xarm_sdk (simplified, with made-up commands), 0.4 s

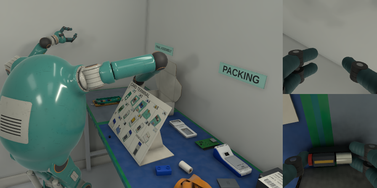R 450 -329 23, 9 -8 -99, 75 66 1, 52, tips 0 -35 146, 12 34 147, -12 34 147. L 567 279 491, 95 -19 23, -7 61 79, 33, tips 0 26 146, 12 -24 147, -12 -25 147. Base. Camera -792 -803 659, 87 34 -35, 37 -93 4
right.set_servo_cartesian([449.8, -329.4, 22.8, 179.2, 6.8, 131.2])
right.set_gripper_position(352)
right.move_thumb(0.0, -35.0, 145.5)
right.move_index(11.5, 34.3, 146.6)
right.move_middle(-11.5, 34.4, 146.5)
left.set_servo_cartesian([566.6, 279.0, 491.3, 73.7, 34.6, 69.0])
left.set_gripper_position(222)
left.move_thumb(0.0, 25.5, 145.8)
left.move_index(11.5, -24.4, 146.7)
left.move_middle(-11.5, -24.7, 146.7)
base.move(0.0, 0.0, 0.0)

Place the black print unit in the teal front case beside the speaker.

right.set_servo_cartesian([453.7, -304.8, 25.2, 178.9, 7.1, 118.7])
right.set_gripper_position(251)
right.move_thumb(0.0, -30.1, 144.8)
right.move_index(11.5, 32.1, 146.1)
right.move_middle(-11.5, 31.9, 146.9)
left.set_servo_cartesian([566.9, 279.1, 491.0, 73.7, 34.6, 69.0])
left.move_thumb(0.0, 25.2, 145.8)
left.move_middle(-11.5, -24.3, 146.7)
base.move(0.1, -0.1, 0.0)
